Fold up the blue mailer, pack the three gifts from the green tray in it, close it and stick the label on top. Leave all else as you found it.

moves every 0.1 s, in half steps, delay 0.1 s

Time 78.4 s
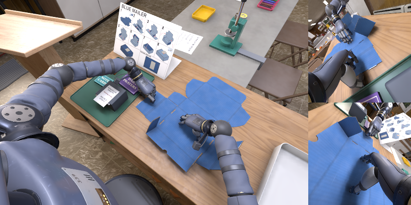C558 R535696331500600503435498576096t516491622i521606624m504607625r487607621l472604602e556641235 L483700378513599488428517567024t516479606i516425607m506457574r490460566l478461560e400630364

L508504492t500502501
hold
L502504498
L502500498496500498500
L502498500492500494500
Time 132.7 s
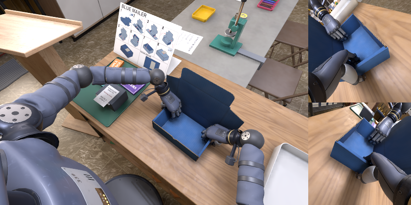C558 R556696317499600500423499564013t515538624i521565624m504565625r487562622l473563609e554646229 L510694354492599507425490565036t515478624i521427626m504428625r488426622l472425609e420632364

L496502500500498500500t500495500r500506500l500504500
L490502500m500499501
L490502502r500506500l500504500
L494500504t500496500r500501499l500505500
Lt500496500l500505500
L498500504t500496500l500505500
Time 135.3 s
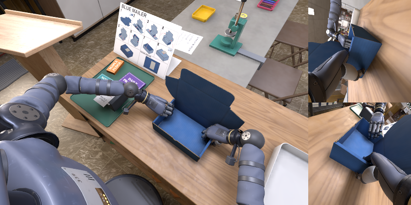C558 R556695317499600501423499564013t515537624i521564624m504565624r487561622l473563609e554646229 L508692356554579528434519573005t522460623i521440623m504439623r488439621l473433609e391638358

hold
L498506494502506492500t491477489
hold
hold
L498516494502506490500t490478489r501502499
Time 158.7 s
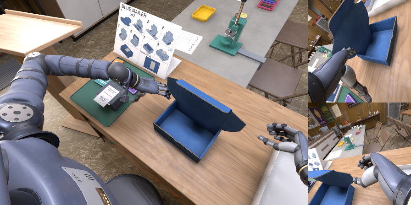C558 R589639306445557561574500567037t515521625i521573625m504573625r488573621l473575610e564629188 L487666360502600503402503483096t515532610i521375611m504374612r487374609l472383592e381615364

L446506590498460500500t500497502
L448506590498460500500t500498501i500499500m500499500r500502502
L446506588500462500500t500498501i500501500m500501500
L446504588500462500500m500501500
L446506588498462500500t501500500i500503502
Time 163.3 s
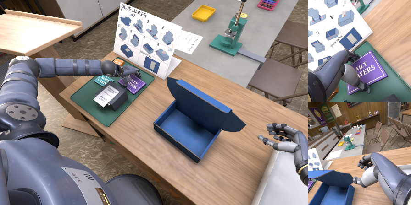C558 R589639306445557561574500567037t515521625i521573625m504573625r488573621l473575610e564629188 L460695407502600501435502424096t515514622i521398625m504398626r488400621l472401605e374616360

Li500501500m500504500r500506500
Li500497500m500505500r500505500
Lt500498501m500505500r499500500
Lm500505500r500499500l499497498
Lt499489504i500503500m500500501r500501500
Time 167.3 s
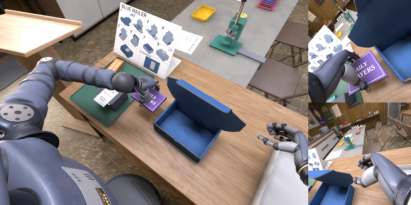C558 R589639306445557561574500567037t515521625i521573625m504573625r488573621l473575610e564628188 L492667358502600502435503424096t515514623i521403626m504403626r488403622l472394601e398626365

L574500419e612540493
L580502428e615532485
L585502434e615528477
L587504434e614524469
L587502436e608518463
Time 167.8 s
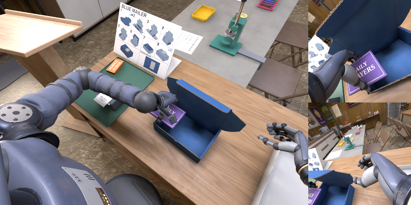C558 R589639306445557561574500567037t515521625i521573625m504573625r488573621l473575610e564628188 L514668340502600502436502423096t516513623i520402626m504403626r487403622l472394601e429635361

L583502440e598512459
L575502447e584506460
L550502464
L523500481
L506498494
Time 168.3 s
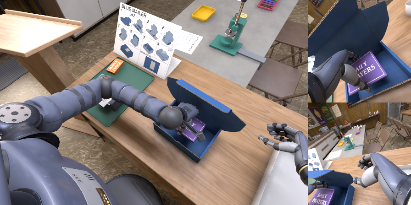C558 R589639306445557561574500567037t515521625i521573625m504573625r488573621l473575610e564628188 L530668328501600502436502424096t516513623i520402626m504403626r487403622l472394601e446637354

hold
hold
hold
L502536504
L504572508
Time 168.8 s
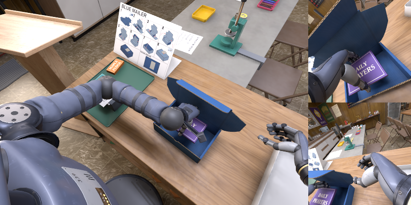C558 R589639306445557561574500567037t515521625i521573625m504573625r488573621l473575610e564628188 L530671328502600502436503424096t516513623i520402626m504403626r487403622l472394601e447638353

L500590508
L500584504e484526489
L500574500t498483504i500508502r500503500e488520489
L500558500e490518490
L498540500e494514492
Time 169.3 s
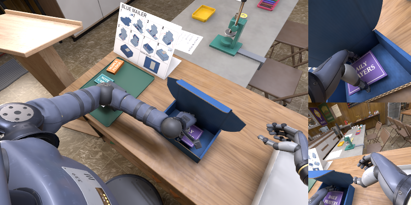C558 R589639306445557561574500567037t515521625i521573625m504573625r488573621l473575610e564628188 L531691330501600502436502424096t516513623i520402626m504403626r487403622l472394601e443644350

L498526500e496508494
L500512500t499483504r500504501
hold
hold
hold
Lt500487503i500506501m500506500r500502500
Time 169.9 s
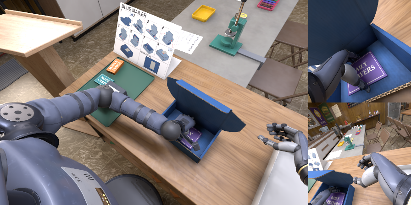C558 R589639306445557561574500567037t515521625i521573625m504573625r488573621l473575610e564628188 L531695330502600502435502424096t515514623i521402626m504403626r487403622l472394601e442646349

Lt500496501i500502500m500502500r500501500
Lt500501500i500499500m500499500r500499500l500499499
Lt500502499i500498500m500498500r500498500l500498498
Lt500504498m500496500r500497500l500496497
Lt500505497i500496499m500495500r500495500l500495497
Lt500503498i500493497m500490498r500490498l500498499
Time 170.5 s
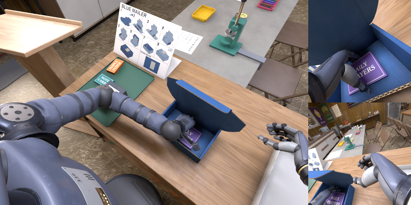C558 R589639306445557561574500567037t515521625i521573625m504573625r488573621l473575610e564628188 L531695329502600502436503424096t515517621i521400626m504400626r487400622l472391598e442646349

Lt500499500i500492497r500491498l500501501
Lt502496502l500504503
hold
hold
hold
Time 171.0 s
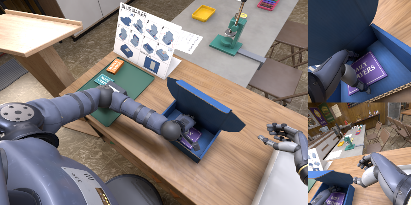C558 R589639306445557561574500567037t515521625i521573625m504573625r488573621l473575610e564628188 L531695329502600502436502424096t517516621i521392623m504391624r487391620l472392600e442646349

Lt498500500
hold
L498494500
L498456498
L498416498
L496398498e517464521
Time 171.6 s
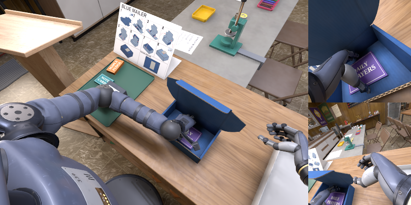C558 R589639306445557561574500567037t515521625i521573625m504573625r488573621l473575610e564628188 L530689329502600502436503424096t515516621i521392623m504391624r487391620l472392600e443644350

L490402502500500502500e515462523
L475420515498498502500e495468526
L455444530
L434470545
L419488556500498500500
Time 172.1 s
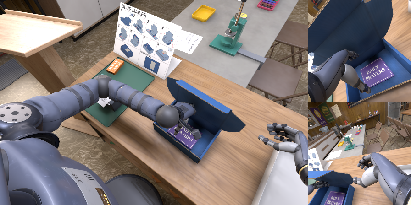C558 R589639306445557561574500567037t515521625i521573625m504573625r488573621l473575610e564628188 L525669332501600501436502423096t515516621i521392623m504391624r487391620l472392600e441637356

L413496560
L413498562e396476533
L415498562500498500500e393468529
L415498562
L415498562500498502500
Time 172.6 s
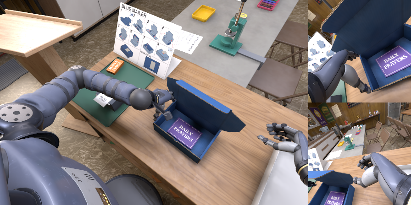C558 R589639306445557561574500567037t515521625i521573625m504573625r488573621l473575610e564628188 L500667349502600501438502422096t515516621i521392623m504391624r487391620l472392600e408631365

L415498562
L415500562500498500500
L417502564
L417502566500498500500
L417502566
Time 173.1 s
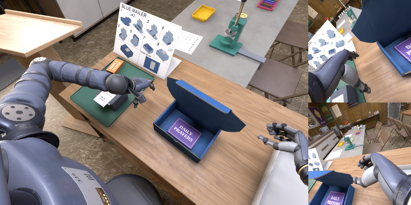C558 R589639306445557561574500567037t515521625i521573625m504573625r488573621l473575610e564628188 L477668365501600501438502421096t515516621i521392623m504391624r487391620l472392600e379617362

L415502564500496500500
L417500564
L417502564
L417502564500498500500
L415502566
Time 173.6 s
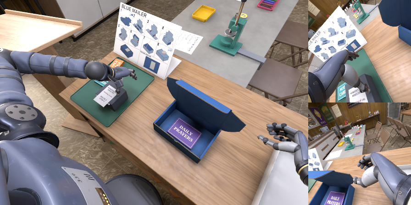C558 R589639306445557561574500567037t515521625i521573625m504573625r488573621l473575610e564628188 L457668380501600501440502420096t515516621i521392623m504391624r487391620l472392600e362601355

L417502566500498500500
L417502564500498500500
L417502564500498500500e475462471
L417502564500498500500
L423504560500496500500
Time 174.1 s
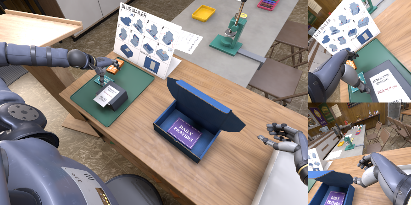C558 R589639306445557561574500567037t515521625i521573625m504573625r488573621l473575610e564628188 L432669399502600501441502419096t515516621i521392623m504391624r487391620l472392600e352585345

L436520549
L454532536
L475528521
R500500500 L488516509
hold
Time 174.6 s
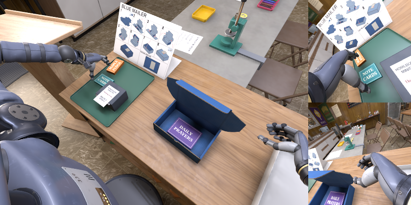C558 R589639306445557561574500567037t515521625i521573625m504573625r488573621l473575610e564628188 L419674409501600501443502418096t515516621i521392623m504391624r487391620l472392600e352584345

hold
hold
hold
L498536502t500495502i500504502m500504502r500503502l500505503
L496572502500498500500t500494502i500505502r500504502
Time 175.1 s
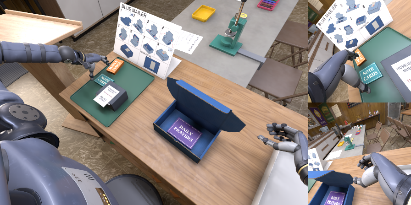C558 R589639306445557561574500567037t515521625i521573625m504573625r488573621l473575610e564628188 L419675409501600501443502418096t515516621i521392623m504391624r487391620l472393600e352584345

L496584500m500505501r500504501
L498574502t500496501i500503501m500505500r500505500
L498556500t500499501i500506501m500505500r500505500
L500538498i500506500m500506500r500505500
L500518500t500496501i500505500m500506500r500505500l500496498
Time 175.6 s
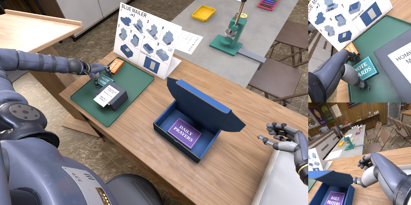C558 R589639306445557561574500567037t515521625i521573625m504573625r488573621l473575610e564628188 L418694409501600501443501418094t515510624i520402626m504399625r487399622l472397603e356594350

L500506500t500494501i501504500m500505500r500505500
Li501505500m500505500r500505500
Li500505500m500505500r500505500
Li500504500m500505500r500505500
Li500505500m500505500r500505500
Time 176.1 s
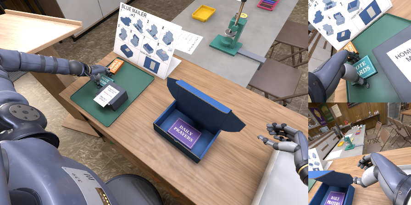C558 R589639306445557561574500567037t515521625i521573625m504573625r488573621l473575610e564628188 L418695409501600501443501418081t515503626i521408625m504407625r487406621l472393601e357595351

Lt500499499i500505500m500505500r500505500
Lt500498499i500505500m500505500r500505500
Lt500497499i500505500m500505500r500505500
Lt500496500i500505500m500505500r500505500
Lt500494500i500505500m500505500r500505500
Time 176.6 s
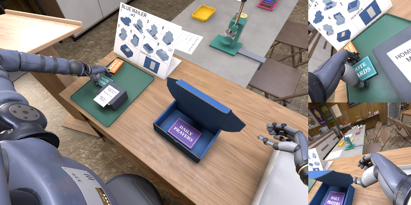C558 R589639306445557561574500567037t515521625i521573625m504573625r488573621l473575610e564628188 L418695409501600501443502418070t515500624i521416625m504415625r487414621l472393601e357595351

Lt500494500i500505500m500505500r500505500
Lt500498500i500501500m500500501r500506500l500502501
Lt500492501i500503500m500501500r500501500
Lt500484501i500506500m500502500r500501500
Lt500479500i500509499m500504499r500501500l500499499
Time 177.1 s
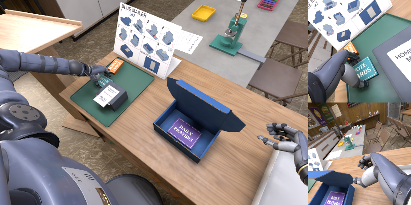C558 R589639306445557561574500567037t515521625i521573625m504573625r488573621l473575610e564628188 L418695409501600501443502418067t516499624i521417626m504417626r487418622l472395602e357595351

L500496500
L500474500i500510499m500506499l500498499
L500446500t499482500
L500418498
L500402496l500501501
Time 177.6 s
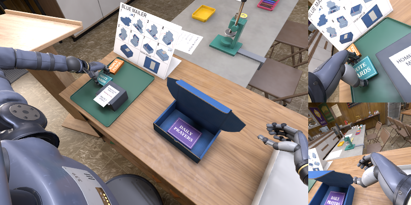C558 R588639306445557561574500567037t515521625i521573625m504573625r488573621l473575610e564628188 L418687409501600501444502418065t516497625i521417625m504417626r487417622l472393601e355592349

L510406490
L525422481
L546450466l500502501
L562474453500502500500
L577490442
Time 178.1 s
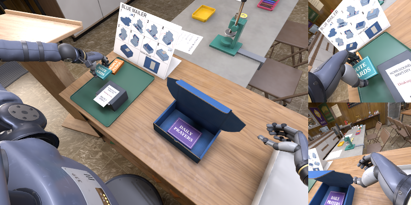C558 R588639306445557561574500567037t515521625i521573625m504573625r488573621l473575610e564628188 L427667403501600501443502418065t516497625i521417625m504417626r487417622l472396602e352582344

L583496438500502500500r501503500l500499499
L585500436500502500500
L585500434500502500500
L585500434500504500500
L585500436
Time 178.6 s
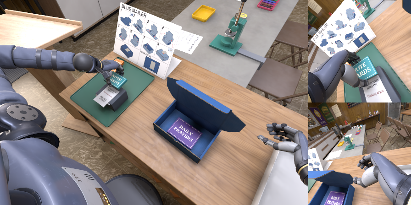C558 R588639306445557561574500567037t515521625i521573625m504573625r488573621l473575610e564628188 L449667386501600502441502419065t516497625i521417625m504417626r488417622l472395601e358595352

L583500436
L583500434500502500500e564572537
L585500434e576568538
L585500436500504500500e587570532
L585500436e595570527
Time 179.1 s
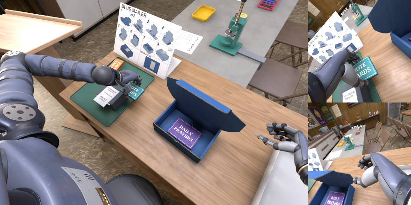C558 R588639306445557561574500567037t515521625i521573625m504573625r488573621l473575610e564628188 L470667371501600502440502420065t516497625i521417625m504417626r488417622l472395601e372610360

L583500434
L583500434500502500500
L583500436
L585500436500504500500
L587502436e615538491
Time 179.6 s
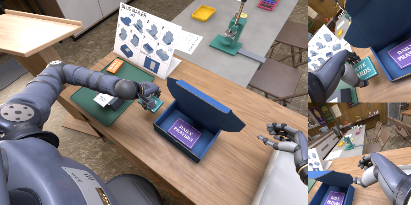C558 R589639306445557561574500567037t515521625i521573625m504573625r488573621l473575610e564628188 L493667354501600501438502421065t516497625i521417625m504417626r488417622l472395601e399628365

L587502438e613528485
L585502438500502498500e609524477
L585502438
L585502440500502500500
L581502442500502500500
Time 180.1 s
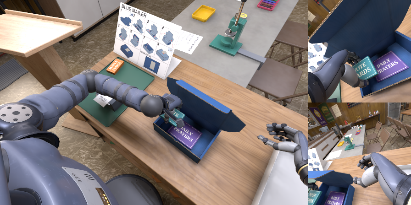C558 R589639306445557561574500567037t515521625i521573625m504573625r488573621l473575610e564628188 L516668338501600501437502422065t516497625i521417625m504417626r488417622l472395601e429636361

L571504447
L548502464500502500500
L523500483e527494489
L506500496
hold
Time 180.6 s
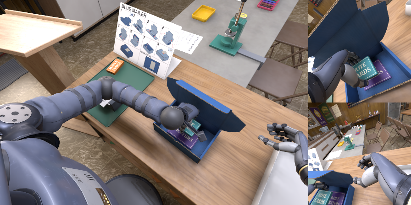C558 R589639306445557561574500567037t515521625i521573625m504573625r488573621l473575610e564628188 L530669329501600501436501423065t516497625i521417625m504417626r488417622l472395601e447638353

L500498500
hold
L500506500
L502542502
L502582502
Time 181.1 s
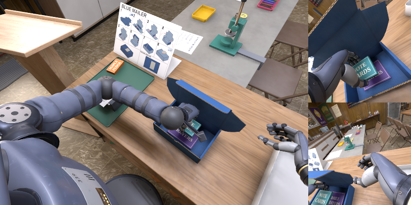C558 R589639306445557561574500567037t515521625i521573625m504573625r488573621l473575610e564628188 L530670329501600501436502423065t516497625i521417625m504417626r488417622l472395601e447637353

L500598502
L500588500e483528487
L500562500e490516492
L500536500
hold
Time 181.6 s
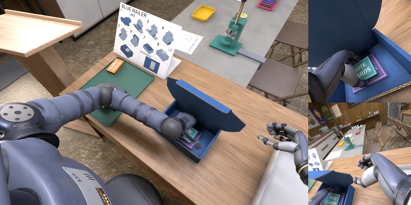C558 R589639306445557561574500567037t515521625i521573625m504573625r488573621l473575610e564628188 L530691329501600501436501423065t516497625i521417625m504417626r488417622l472395601e443645349

L500502500
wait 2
L500500500t500491500i500505500m500503500r500501500l500499500
Lt499500500i500501500m500501500r500501500l499500500
Lt500502500i500498500m500498500r500498500l500499499
Lt500502500i500497500m500497500r500497500l500498498
Lt500503500i500496500m500495500r500495500l500495497
Lt500507500i500488500m500488500r500488500l500492494
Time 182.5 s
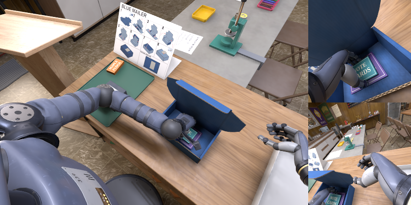C558 R589639306445557561574500567037t515521625i521573625m504573625r488573621l473575610e564628188 L530692329501600501436502423070t515500624i521416625m504415626r488415622l472394600e443646349

Lt500511499i500487501m500484500r500484500l500490492
Lt500507499r500486500
Lt500502500i499495500l500496497
Li500496499l500501501
Li500497499l500504504
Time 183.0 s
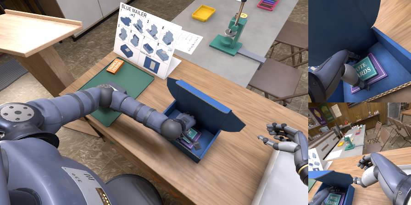C558 R589639306445557561574500567037t515521625i521573625m504573625r488573621l473575610e564628188 L530692329501600501436502423095t515510624i521401626m504398626r488397622l472383592e443646349

Ll500505505
L500474500l500506505
L500430500l500506504
L496402504500498500500l500506504
L488404507500496500500l500506504e511464523
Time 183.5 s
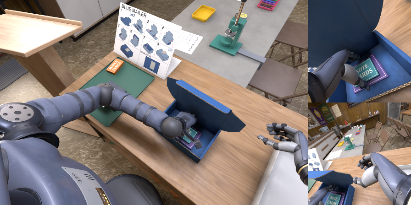C558 R589639306445557561574500567037t515521625i521573625m504573625r488573621l473575610e564628188 L531685329501600501436502423096t515509624i521398625m504398626r488397622l472391599e444644350

L469424519500492500500e493468528
L444452537500484500500l500504502
L423476552500478500500
L411490558500476502500l500501501
L409496562500474502500e421494528
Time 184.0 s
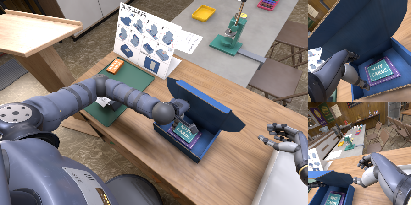C558 R589639306445557561574500567037t515521625i521573625m504573625r488573621l473575610e564628188 L517668338502600502447502415096t515509624i521398625m504398626r488397622l472398603e433638358

L411498564500472500500e417490526
L415498566500470500500e417488520
L419498568500468502500e421486516
L424500572500466502500e429484513
L432500577500466500500
